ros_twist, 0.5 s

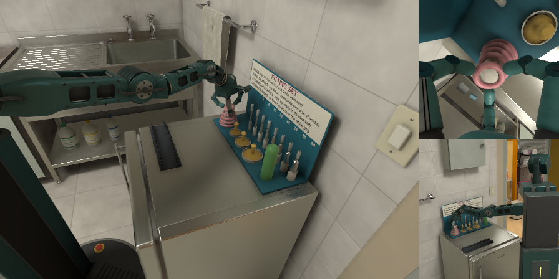R 473 613 84, 16 24 -96, -66 -70 -29, 44, tips 0 -31 136, 27 15 137, -26 15 136. Base. Camera 600 -256 588, -19 77 -61, 97 25 2

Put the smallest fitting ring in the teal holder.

twist: {linear: {x: 0.001, y: 0.001, z: -0.005}, angular: {x: 0.00, y: 0.00, z: 0.00}}
gripper: {position: 0.030}
thumb: {thumb_x: 0.000, thumb_y: 0.000, thumb_z: 0.000}
index: {index_x: 0.002, index_y: -0.001, index_z: -0.002}
middle: {middle_x: 0.000, middle_y: 0.000, middle_z: 0.000}
cmd_vel: {linear: {x: 0.000, y: 0.000}, angular: {z: 0.000}}
